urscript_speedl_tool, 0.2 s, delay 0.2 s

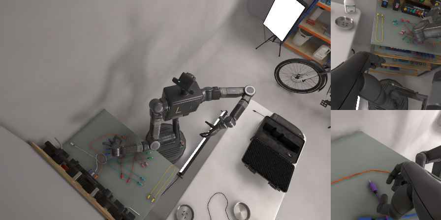R -250 1678 576, -42 90 13, 30 0 95, 13, tips 17 27 106, 18 67 107, 7 43 74, -10 40 66, -22 39 59. L 510 1462 650, -60 66 46, 38 -27 89, 96, tips 15 12 123, 21 -106 124, 4 -106 125, -13 -107 122, -28 -104 102. Base. Camera 1720, 11 87 48, 99 -13 0

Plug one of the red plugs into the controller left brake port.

speedl(in_tool([0.005, -0.021, -0.049, 0.16, 0.04, -0.36]), a=5) # right
rq_move(221) # right
set_thumb([-0.002, 0.009, 0.002]) # right
set_index([0.000, 0.000, 0.000]) # right
set_middle([0.000, 0.000, 0.000]) # right
set_ring([0.000, 0.000, 0.000]) # right
set_little([0.000, 0.000, 0.000]) # right
speedl(in_tool([0.002, -0.001, 0.001, 0.00, 0.00, 0.00]), a=5) # left
rq_move(0) # left
set_thumb([0.000, 0.000, 0.000]) # left
set_index([0.000, 0.000, 0.000]) # left
set_middle([0.000, 0.000, 0.000]) # left
set_ring([0.000, 0.000, 0.000]) # left
set_little([0.000, 0.000, 0.000]) # left
set_base([0.000, 0.000, 0.00])
